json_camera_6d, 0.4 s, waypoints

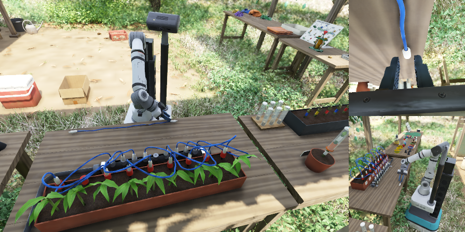R -36 10 1056, 64 48 60, -21 -63 74, 23. Base. Camera 726, 6 -77 -64
{"arm": {"position": [-0.036, 0.010, 1.056], "rotation": [-0.738, 0.602, 0.305, -0.211, -0.635, 0.743], "gripper": 0.023}, "base": [0.000, 0.000, 0.000]}

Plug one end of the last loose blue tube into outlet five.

{"arm": {"position": [-0.012, 0.028, 1.078], "rotation": [-0.736, 0.606, 0.300, -0.219, -0.634, 0.742], "gripper": 0.023}, "base": [0.000, 0.000, 0.000]}
